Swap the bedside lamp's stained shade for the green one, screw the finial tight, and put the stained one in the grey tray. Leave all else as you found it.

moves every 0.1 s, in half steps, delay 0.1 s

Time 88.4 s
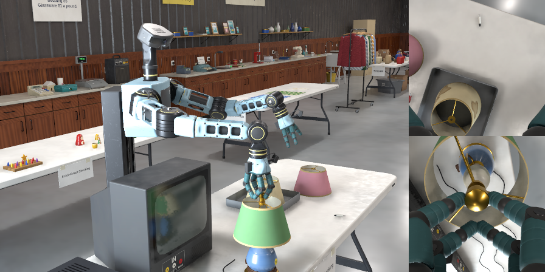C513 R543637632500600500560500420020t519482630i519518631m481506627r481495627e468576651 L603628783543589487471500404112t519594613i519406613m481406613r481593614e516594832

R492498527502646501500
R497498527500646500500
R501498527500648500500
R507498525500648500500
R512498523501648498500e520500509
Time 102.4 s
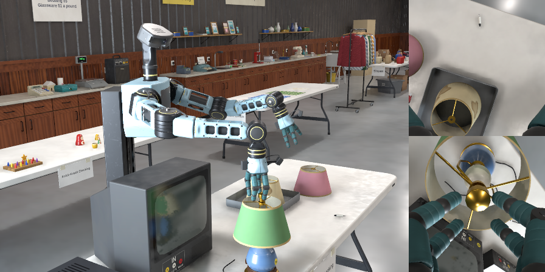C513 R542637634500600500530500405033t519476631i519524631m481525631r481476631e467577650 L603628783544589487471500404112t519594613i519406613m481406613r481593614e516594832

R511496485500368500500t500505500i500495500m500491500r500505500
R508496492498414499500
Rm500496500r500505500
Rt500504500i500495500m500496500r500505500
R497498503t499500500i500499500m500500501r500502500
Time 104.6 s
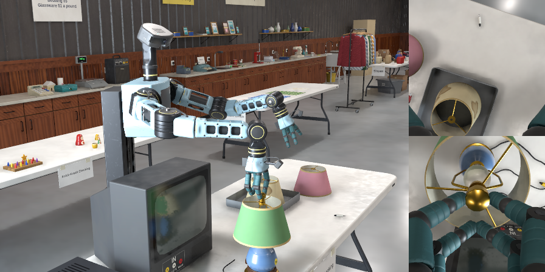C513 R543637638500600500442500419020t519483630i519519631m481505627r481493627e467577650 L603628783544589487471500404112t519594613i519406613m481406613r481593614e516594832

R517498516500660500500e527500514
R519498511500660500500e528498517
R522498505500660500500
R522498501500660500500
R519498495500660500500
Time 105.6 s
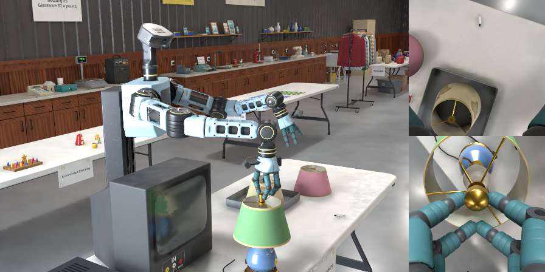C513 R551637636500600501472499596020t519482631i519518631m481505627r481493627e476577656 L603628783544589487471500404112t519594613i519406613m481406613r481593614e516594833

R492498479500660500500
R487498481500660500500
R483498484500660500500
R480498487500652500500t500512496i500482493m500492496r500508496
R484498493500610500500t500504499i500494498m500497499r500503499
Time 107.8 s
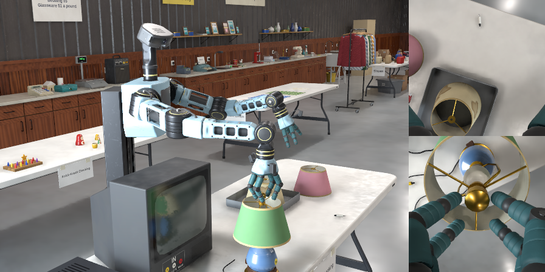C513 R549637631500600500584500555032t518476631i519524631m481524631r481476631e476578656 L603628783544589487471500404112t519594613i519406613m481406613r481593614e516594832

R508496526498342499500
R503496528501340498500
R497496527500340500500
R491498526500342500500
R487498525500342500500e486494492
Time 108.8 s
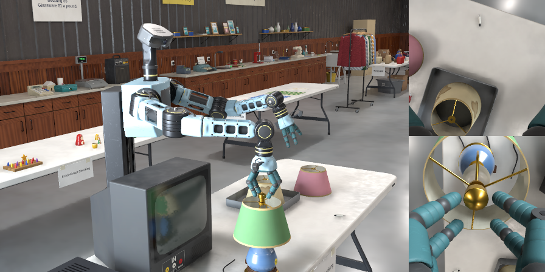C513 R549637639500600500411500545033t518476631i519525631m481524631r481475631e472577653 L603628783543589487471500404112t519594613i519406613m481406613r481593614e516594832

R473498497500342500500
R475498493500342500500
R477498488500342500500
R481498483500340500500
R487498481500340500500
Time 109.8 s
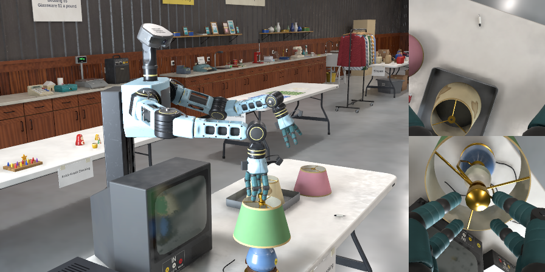C513 R542637634500600500519500402033t518476631i519525631m481524631r481475631e467577650 L603628783544589487471500404112t519594613i519406613m481406613r481593614e516594832

R509496489498390499500r500509500
R504496495498438499500r500504500
Rt500505500i500495500m500496500r500504500
Ri500499500m500496500r500503500
R497498503t500505498i500491497m500492498r500508498
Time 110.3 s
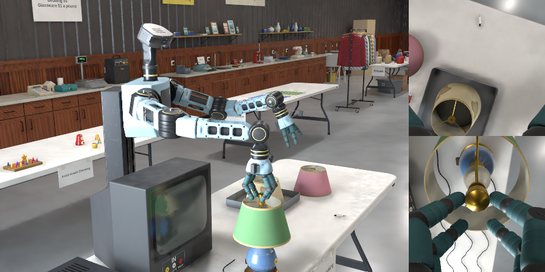C513 R544637631500600500585500447024t518480631i519521631m481519631r481481631e470577652 L603628783544589487471500404112t519594613i519406613m481406613r481593614e516594832

Rt500510496i500482493m500484494r500516494
Rt500515493i500474489m500479490r500521490
Rt500514494i500476489m500484492r500516492
Rt500516494i500474489m500488494r500512494
Rm500489495r500511495
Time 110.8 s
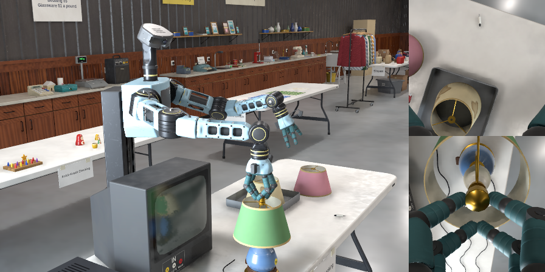C513 R544637631500600500585500447020t518483630i519519631m481506627r481495626e470577652 L603628783544589487471500404112t519594613i519406613m481406613r481593614e516594832

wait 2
R492498509500550500500e498494499
R486498516500600500500
R484498521500638500500
R487498525500652500500
R491498526502658501500
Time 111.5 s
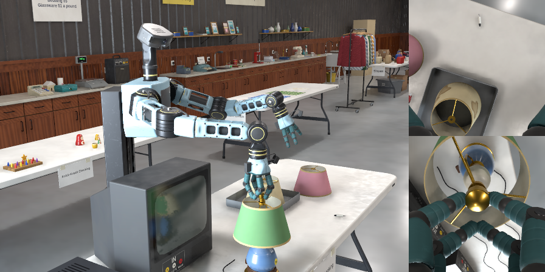C513 R543637633500600500547500412020t518483630i519519631m481506627r481495627e468576651 L603628783544589487471500404112t519594613i519406613m481406613r481593614e516594832

R496498529502660501500
R501498529500660500500
R506498527500660500500
R511498525500658500500
R515498522501660498500
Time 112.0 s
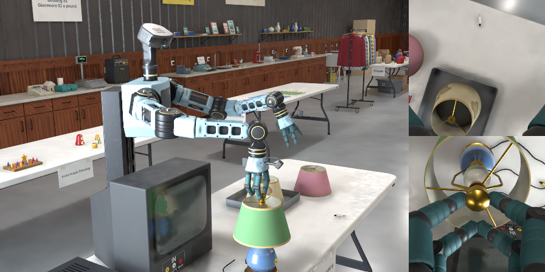C513 R543637638500600500442500419020t519483630i519519631m481506627r481495627e467577650 L603628783543589487471500404112t519594613i519406613m481406613r481593614e516594832

R517498516500660500500e527498514
R519498511500660500500
R522498505500660500500
R522498501500660500500
R519498495500660500500
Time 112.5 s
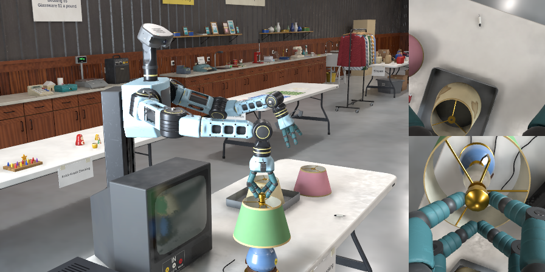C513 R548637640500600500401500516020t519482631i519518631m481506627r481495627e471577652 L603628783544589487471500404112t519594613i519406613m481406613r481593614e516595833

R517498490500660500500
R513498486498660499500
R509498484498660499500
R504498482498660499500
R498498479500660500500
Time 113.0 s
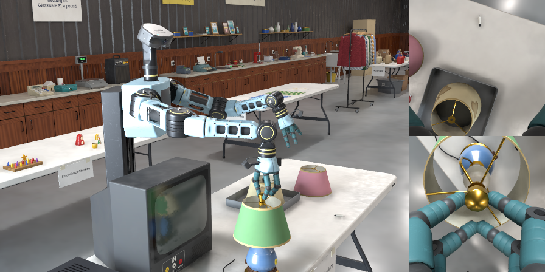C513 R551637636500600500471500596020t518482631i519518631m481506627r481495627e476577656 L603628783544589487471500404112t519594613i519406613m481406613r481593614e516595833

R494498480500660500500
R488498482500660500500
R483498484500660500500
R480498487500652500500t500513496i500481493m500492496r500508496
R484498493500610500500t500504499i500493498m500497499r500503499
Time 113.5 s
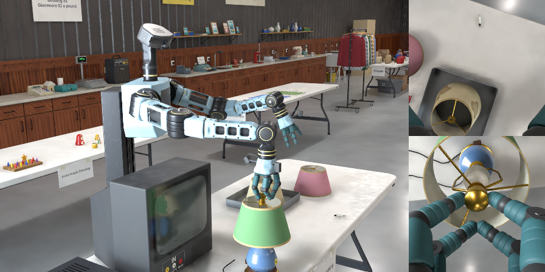C513 R550637632500600500573500568020t518482631i519518631m481506627r481495627e477578656 L603628783544589487471500404112t519594613i519406613m481406613r481593614e516595833

R487498499500562500500t500499500i500501500m500501500r500499500
R495498502t500497500i500503500m500503500r500497500
R497498503t500496500i500504500m500504500r500496500
hold
Ri500501500
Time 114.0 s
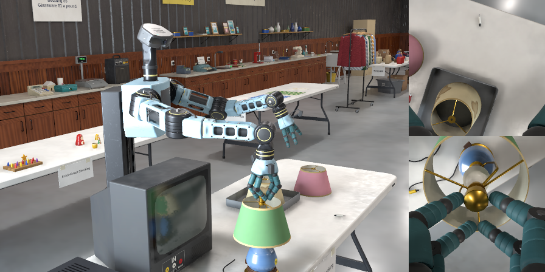C513 R549637631500600500593500536028t518478631i519522631m481509627r481491627e475578655 L603628783544589487471500404112t519594613i519406613m481406613r481593614e516595832

Rt500501500m500508502r500492502
Rt500501500m500510503r500490503
Rm500510503r500490503
Rm500507502r500493502
Rt500499500r500495501
Rr500497501
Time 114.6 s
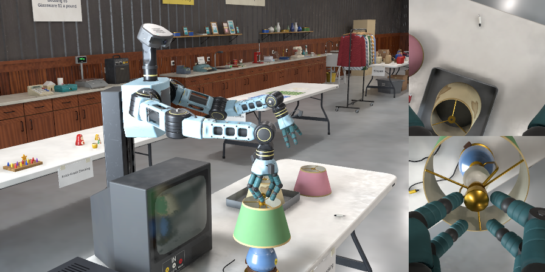C513 R549637631500600500593500536029t518478631i519523631m481520630r481480630e475578655 L603628783544589487471500404112t519594613i519406613m481406613r481593614e516595832

hold
Rm500501500
R499498506498474499500t500498500i500502500m500503500r500498500
R507498510498426499500r500498500
R511498516500382500500
R513498521500356500500
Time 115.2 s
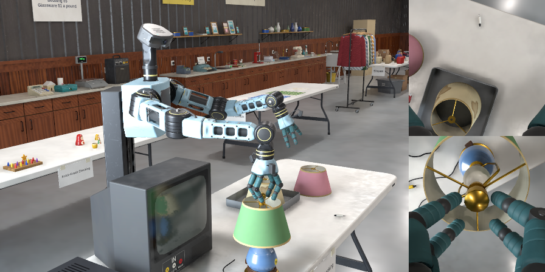C513 R549637631500600500587500548032t518476631i519524631m481524631r481477631e476578655 L603628783544589487471500404112t519594613i519406613m481406613r481593614e516595832

R511498525500346500500
R506498527500342500500
R501496529500340500500
R494496528500340500500
R489498526500340500500
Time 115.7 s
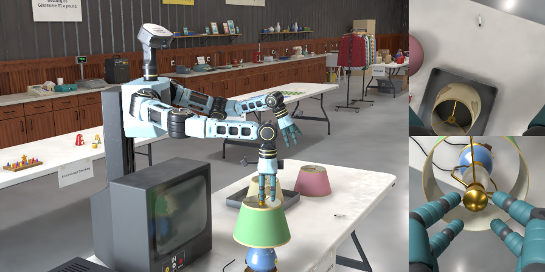C513 R551637635500600500501500600033t518475631i519524631m481525631r481476631e477578656 L603628783544589487471500404112t519594613i519406613m481406613r481593614e516595832

R483498523500342500500e481494489
R480498520500342500500e477492488
R478498516500342500500
R475498513500340500500
R471498507500340500500
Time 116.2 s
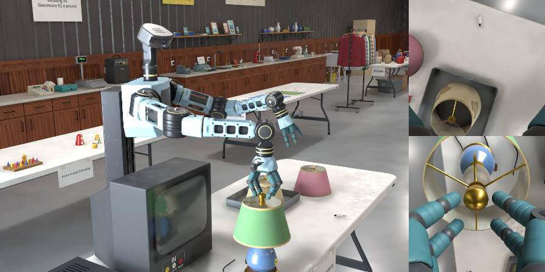C513 R549637639500600500411500545033t518475631i519524631m481525631r481476631e473577654 L603628783543589487471500404112t519594613i519406613m481406613r481593614e516594832

R471498501500340500500
R472498494502342501500
R476498490502342501500
R480498485500342500500
R484498482500340500500
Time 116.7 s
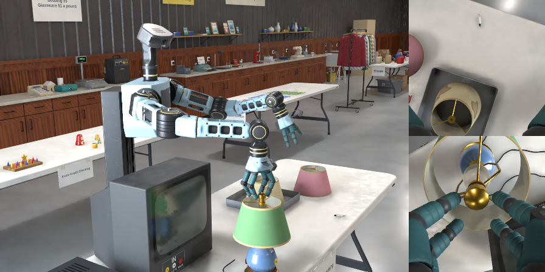C513 R544637639500600500420500440033t518475631i519524631m481525631r481476631e468577651 L603628783544589487471500404112t519594613i519406613m481406613r481593614e516594832

R489498480500340500500
R494498478500340500500
R499498478500340500500
R505498478500340500500
R511496481500340500500
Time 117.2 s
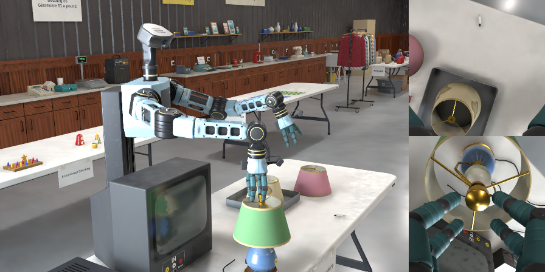C513 R542637634500600500519500402033t518475631i519524631m481525631r481476631e467577650 L603628783544589487471500404112t519594613i519406613m481406613r481593614e516594832

R511496485498368499500t500511500i500489500m500489500r500511500
R507496494498414499500t500505499i500492498m500493498r500508498
Rt500504500i500496500m500497500r500504500
Ri500500499m500496500r500504500
R497498503t501500500m500498501
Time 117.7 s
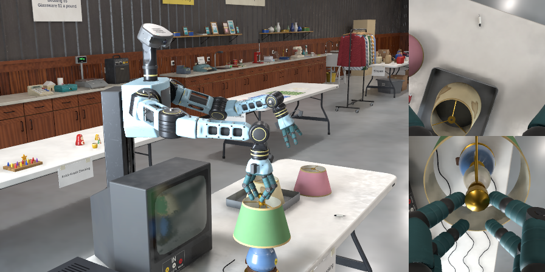C513 R544637631500600500584500446024t518480631i519520631m481518630r481483630e470577652 L603628783544589487471500404112t519594613i519406613m481406613r481593614e516594832

Rm500497501
Rt500503499i500496499m500498499r500502499
Rt500511496i500483494m500486494r500514494
Rt500518493i500472488m500476488r500524488
Rt500520491i500468484m500474485r500526485
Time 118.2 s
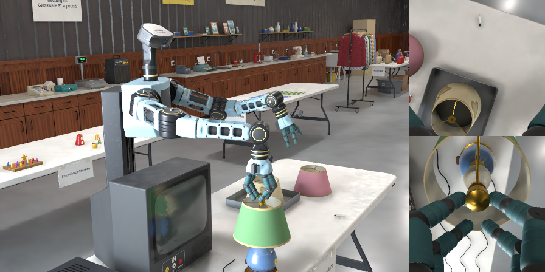C513 R544637631500600500585500447023t519482631i519520631m481513630r481488630e470577652 L603628783544589487471500404112t519594613i519406613m481406613r481593614e516594832

R496496505500508500500m500482489r500518489
R492496509501550498500t500520491i500469484m500481489r500518489e499496497
R487496514501596498500e492492494
R485496520501632498500
R487496525500648500500
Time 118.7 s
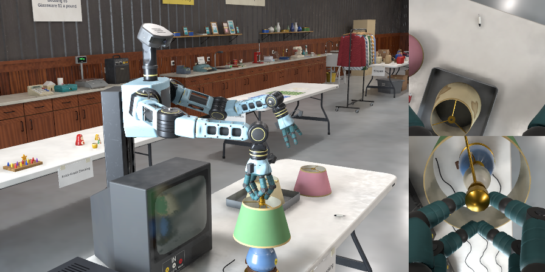C513 R543638632500600500565500424020t519483630i519519631m481506627r481495627e469576651 L603628783544589487471500404112t519594613i519406613m481406613r481593614e516594832

R491496526502656501500
R494496528502658501500
R501496529500658500500
R506496527500658500500
R511496525500656500500
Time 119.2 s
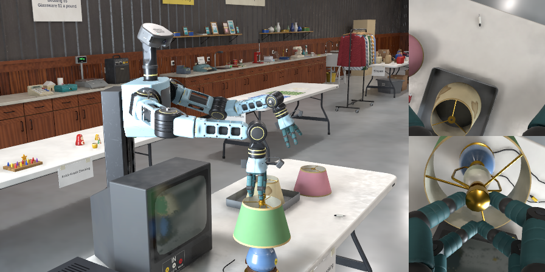C513 R543638637500600500463500407020t519483630i519519631m481506627r481495627e467576650 L603628783543589487471500404112t519594613i519406613m481406613r481593614e516594832

R515496522501656498500
R517496516500658500500
R519496513500658500500
R521496507500658500500
R521496503498658499500
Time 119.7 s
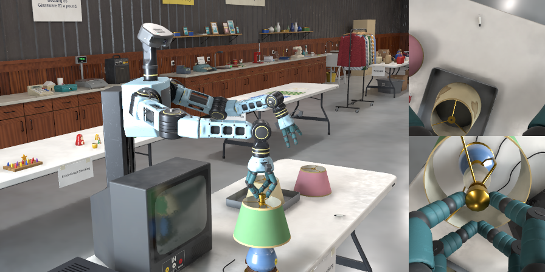C513 R547638640500600501400500490020t519483630i519519631m481506627r481495627e470577652 L603628783543589487471500404112t519594613i519406613m481406613r481593614e516594833

R519496497498658499500e533496519
R517498492498658499500
R513498486498656499500
R510500482500656500500
R504500480500658500500
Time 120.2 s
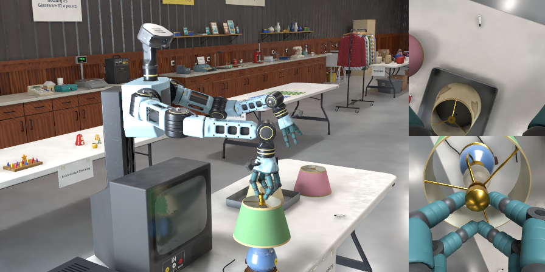C513 R551638638500600500446500584020t519483630i519519631m481506627r481495627e475577655 L603628783544589487471500404112t519594613i519406613m481406613r481593614e516595833

R501502483500650500500
R499502488498610499500
hold
hold
R498502504500508500500
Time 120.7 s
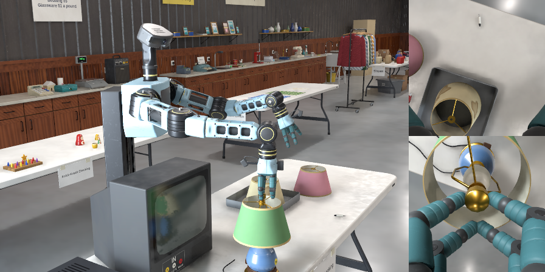C513 R551638634500600500521500598020t519482630i519518630m481506627r481495627e478577657 L603628783544589487471500404112t519594613i519406613m481406613r481593614e516594832

hold
hold
hold
R497502503500512500500
R497502501500524500500
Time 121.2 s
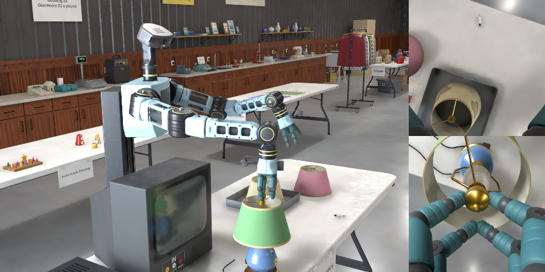C513 R551638634500600500525500597020t519482630i519518630m481506627r481495627e478577657 L603628783544589487471500404112t519594613i519406613m481406613r481593614e516594832

R496502500500536500500
R496500500501540498500
R496502498499542497500
R495502498499542497500
R494502499500542500500
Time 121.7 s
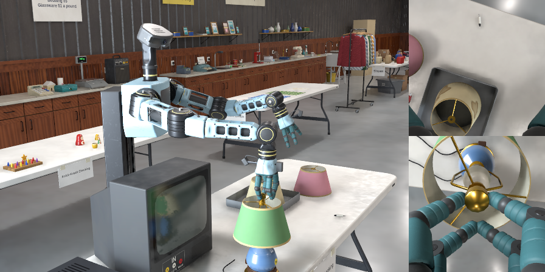C513 R551638633500600500548500588020t519482630i519518630m481506627r481495627e478577657 L603628783544589487471500404112t519594613i519406613m481406613r481593614e516594832

R494502499500542500500
R494502499500542500500
R494502499500542500500
R494502499500542500500
R494502499500540500500
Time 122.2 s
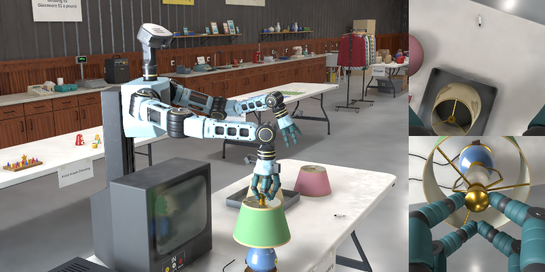C513 R550638632500600500571500570020t518482630i519518630m481506627r481495627e477578656 L603628783544589487471500404112t519594613i519406613m481406613r481593614e516594832

R496502500498532499500
R495502502498524499500
R495502502498518499500
R497502503500516500500
R498498504500498500500
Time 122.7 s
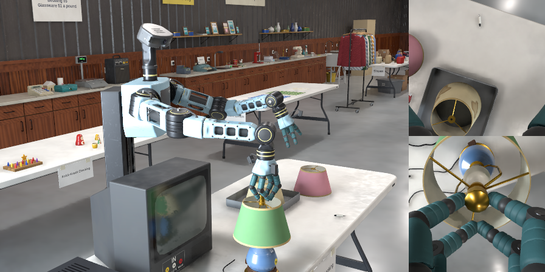C513 R549638631500600500583500555020t518482630i519518630m481506627r481495627e476578656 L603628783544589487471500404112t519594613i519406613m481406613r481593614e516594832

hold
hold
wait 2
Rt500514495i499479491m500488493r500512493
Rt500503499i500495499m500497499r500503499
Rt500498500i500502500m500502500r500498500
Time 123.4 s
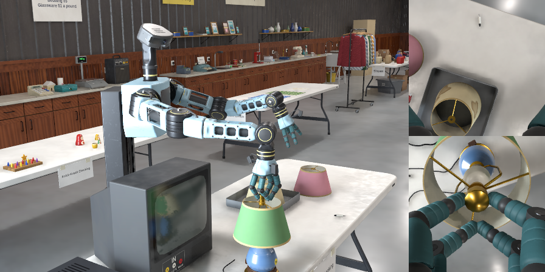C513 R549638631500600500582500557020t518482630i519519630m481506627r481495627e476578656 L603628783544589487471500404112t519594613i519406613m481406613r481593614e516594832

Rt500497500i500504500m500503500r500497500
Rt500497500i500504500m500503500r500497500
hold
Ri500499500r500498500
Ri500499500m500504501r500496501
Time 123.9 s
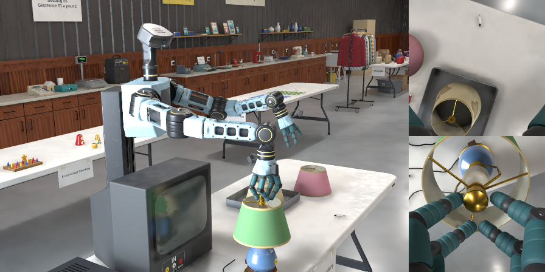C513 R550638631500600500582500557028t518478630i519522631m481509627r481492627e477578656 L603628783544589487471500404112t519594613i519406613m481406613r481593614e516594832

R496488500t500493500i500506500m500516502r500483502
R495462496t500490500i500511500m500520503r500479503
R496436485496496498500t501491501m500518503r500481503
R493420466487484494500m500512502r500488502
R489420445475470491500
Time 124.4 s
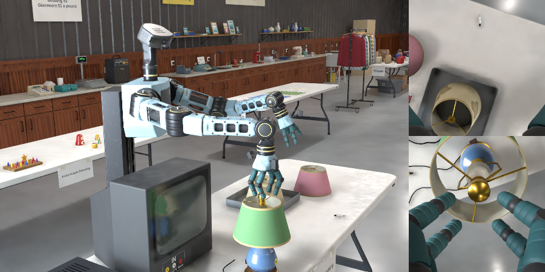C513 R549632630500600499582500558047t518468631i519531631m481528631r481472630e476576656 L603628783544589487471500404112t519594613i519406613m481406613r481593614e516594832

R485432424466456487500t500499500
R483446405459446484500r500498500
R483462390453442482500m500501500
R482472383452440481500
R482478383452442481500
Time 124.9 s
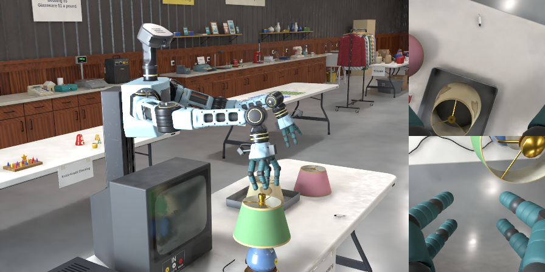C513 R547620611514596477559510580050t519467631i519533631m481532631r481467631e468572650 L603628783543589487471500404112t519594613i519406613m481406613r481593614e516594832

R482480392455446483500
R485484415464456487500
R488488438474468491500
R493492466483482495500
hold
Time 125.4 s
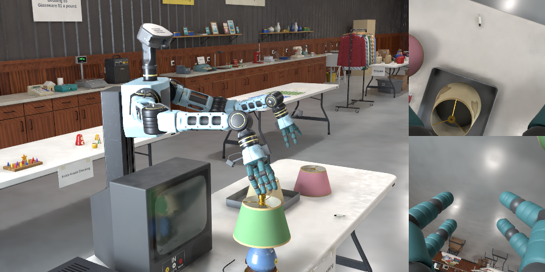C513 R545617592533586461533528590050t519467631i519533631m481533631r481467631e457572646 L603628783544589487471500404112t519594613i519406613m481406613r481593614e516594832

hold
hold
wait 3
R497500503
hold
hold
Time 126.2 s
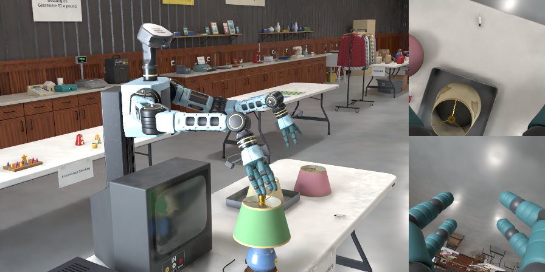C513 R545617591535585460532530590050t519467631i519533631m481533631r481467631e456572646 L603628783544589487471500404112t519594613i519406613m481406613r481593614e516594832

hold
hold
hold
hold
hold
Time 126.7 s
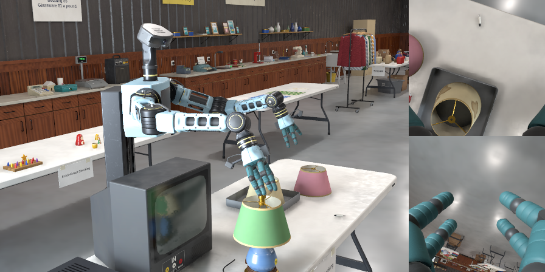C513 R545617591535585460532530590050t519467631i519533631m481533631r481467631e456572646 L603628783544589487471500404112t519594613i519406613m481406613r481593614e516594832

hold
hold
hold
hold
hold
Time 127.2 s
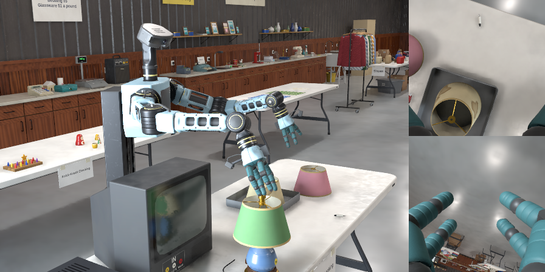C513 R545617591535585460532530590050t519467631i519533631m481533631r481467631e456572646 L603628783544589487471500404112t519594613i519406613m481406613r481593614e516594832

done
